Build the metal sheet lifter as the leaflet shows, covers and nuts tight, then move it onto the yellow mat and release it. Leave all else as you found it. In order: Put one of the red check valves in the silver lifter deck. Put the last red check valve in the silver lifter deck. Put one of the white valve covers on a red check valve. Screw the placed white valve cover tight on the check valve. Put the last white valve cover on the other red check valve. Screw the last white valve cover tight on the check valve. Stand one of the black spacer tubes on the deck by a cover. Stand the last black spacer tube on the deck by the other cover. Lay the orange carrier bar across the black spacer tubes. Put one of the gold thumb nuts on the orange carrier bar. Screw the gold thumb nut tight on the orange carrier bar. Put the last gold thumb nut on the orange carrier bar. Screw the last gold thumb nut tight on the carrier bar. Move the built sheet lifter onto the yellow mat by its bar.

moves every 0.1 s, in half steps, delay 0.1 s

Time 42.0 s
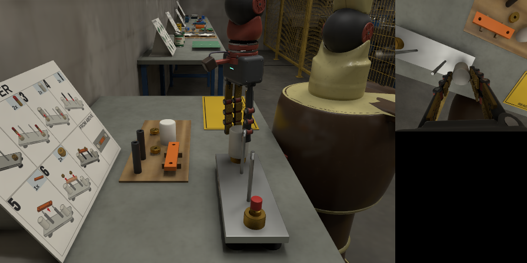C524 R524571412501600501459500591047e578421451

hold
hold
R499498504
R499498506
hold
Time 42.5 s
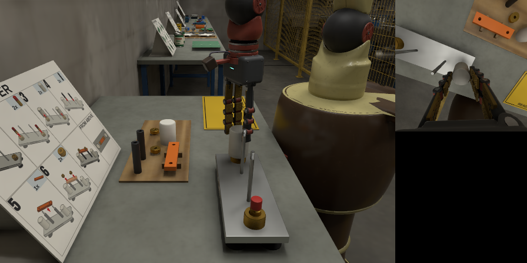C524 R524571412501600500459500591047e578421451

hold
R501508504
R501518504502508502500
R501516504502546502500
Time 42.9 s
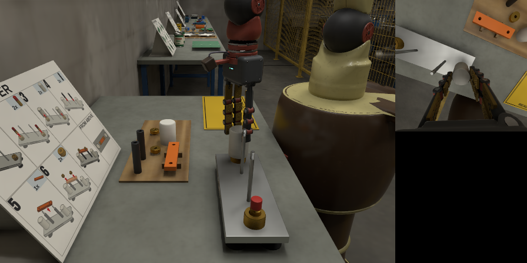C524 R524571412501600500459501591047e577421451

R501504504502588502500
R499500504502610502500
R499500504504616501500
R498500502504616501500
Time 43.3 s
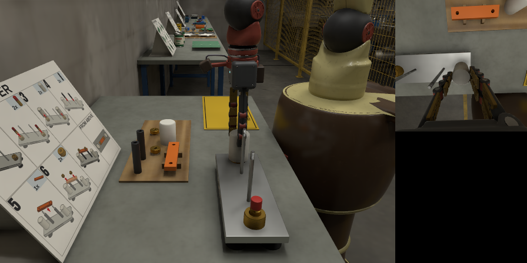C524 R525573412501600499510501599047e576422451

R498500502504616499500
R498500502504616499500
R498500502504616499500
R498500502502616500500
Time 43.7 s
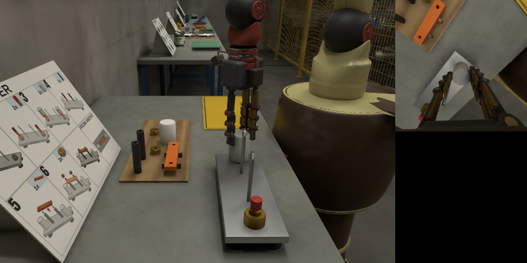C524 R525574413500600498581501559047e576422451

R498500502502616500500
R498500500502614500500
R496500501502614500500
R496500501500616500500
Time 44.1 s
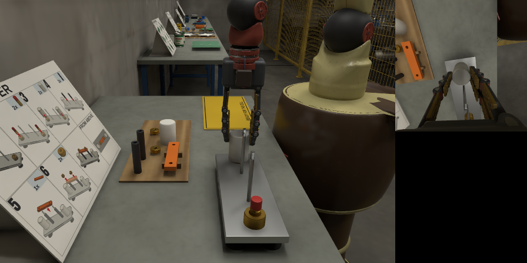C524 R525574413499600499598501479047e576422451

R496500501500616500500
R497500503500616500500
R497500503500616502500
R497500503500616502500
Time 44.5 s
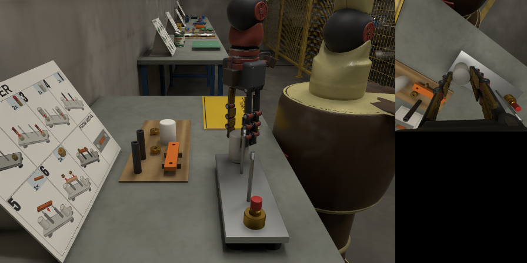C524 R525574413500600500550500414047e576422450

R497500503500616502500
R497500503500616502500
R495500503500616502500
R495500503502616502500
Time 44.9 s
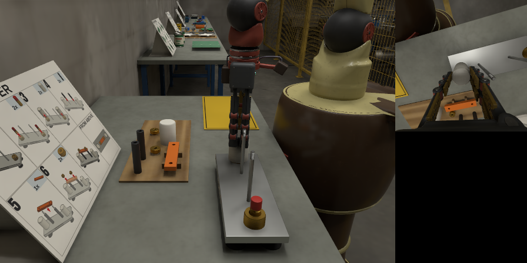C524 R525574413500600500469500405047e576422450

R497498505502616502500
R499498504502616502500
R499498504502616502500
R499498504502616502500
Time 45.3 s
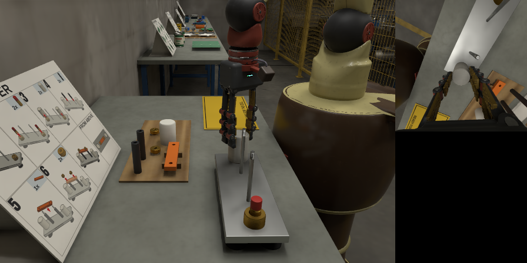C524 R524574413500600501409501459047e576422450

R499498504502616502500
R501498504502614502500
R501498504502608502514
R501498504502570502509
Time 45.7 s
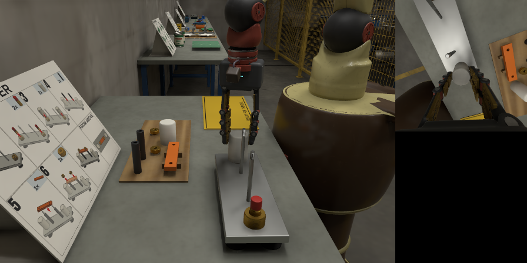C524 R524574413501600500409501540047e576423450

hold
R501498504502504502500
hold
hold
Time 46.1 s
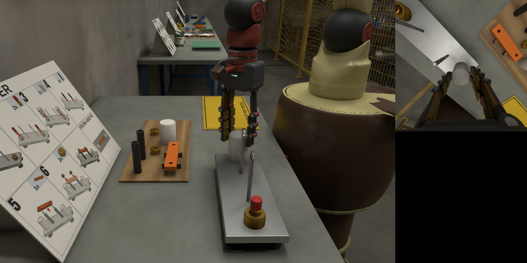C524 R524574413501600500425500566054e576423450

R502498502500492500500
R501498504500452500500
R501496504500408500500
R500496502500386500500
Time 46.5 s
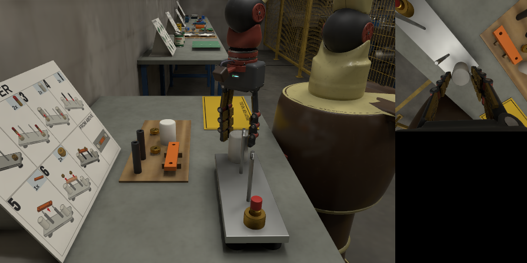C524 R524574413500600501417500555056e576423450

R500496502498382498500
R501498504498382498500
R501498504498382500500
R502498502500382500500
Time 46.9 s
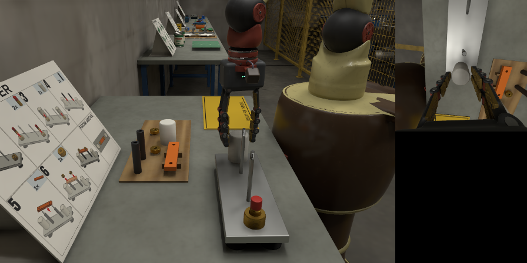C524 R524574413500600501403500474056e576423450

R502496502500382500500
R500496502498382498500
R501496504498382498500
R501496504498382500500
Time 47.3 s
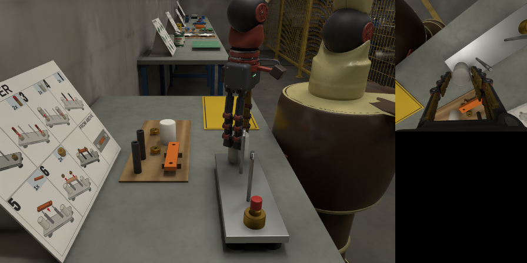C524 R524574413499600500457500410056e576423450

R500496502498382500500
R500498502500382500500
R500498502500382500500
R500498502498382500500
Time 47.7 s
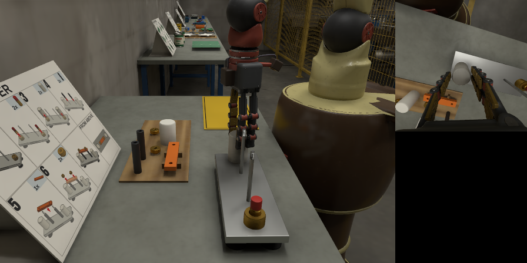C524 R524574413499600500541500409056e576422450

R500496502498390500484
R500496502500430500500
R502496502500472500500
hold
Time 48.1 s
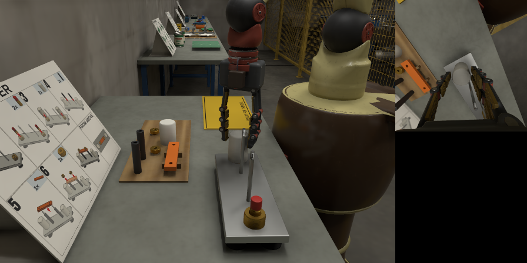C524 R524574413500600499591500459056e576423451

hold
hold
hold
hold
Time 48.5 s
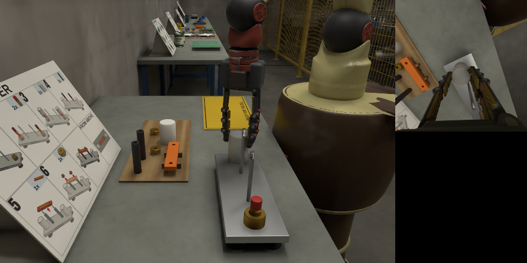C524 R524574413500600499592500461047e576423451

hold
R500498502500502500490
hold
R500498502500500500500
hold
